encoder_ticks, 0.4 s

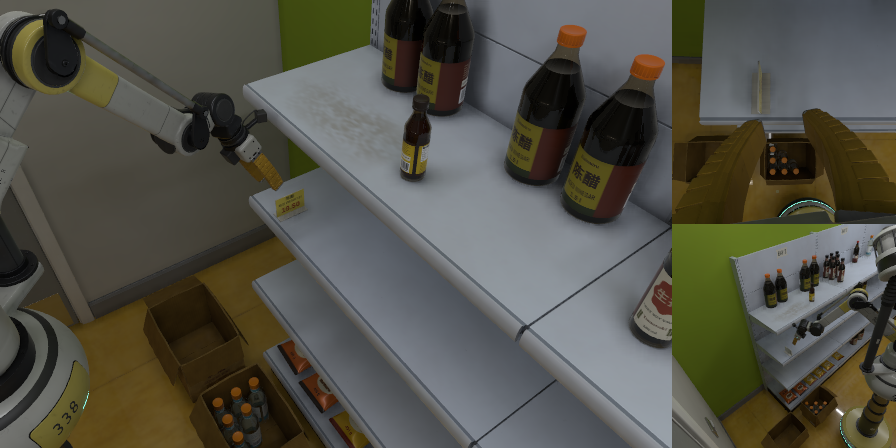R joints -69 53 139 -14 69 15, 343 646 1080, 34 25 -91, 81 -57 15, 42. Torso joints 353. Camera 697 -390 1946, -13 72 -68, 98 18 0
1264,2647,3634,1887,2833,2218,42,353

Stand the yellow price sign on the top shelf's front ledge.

1259,2736,3626,1926,2827,2341,42,353
